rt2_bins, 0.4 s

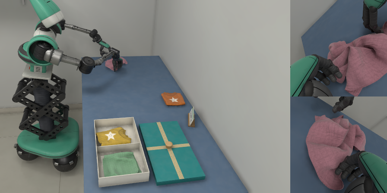R 576 118 20, 0 -1 -100, 35 94 -1, 48, tips 15 15 124, 21 78 125, 4 78 125, -13 79 122, -27 80 110. L 509 317 62, 1 -1 -100, -99 17 -1, 48, tips 15 -15 124, 21 -78 125, 4 -78 125, -12 -79 121, -28 -81 109. Base. Camera 325 -1895 990, 22 82 -52, 97 -22 7

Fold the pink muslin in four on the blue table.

0 128 128 124 128 128 128 128 128 128 128 128 128 128 128 128 128 128 128 128 128 128 128 128 128 128 128 128 128 128 128 128 128 128 128 128 128 128 128 128 128 128 128 128 128 128 128 128
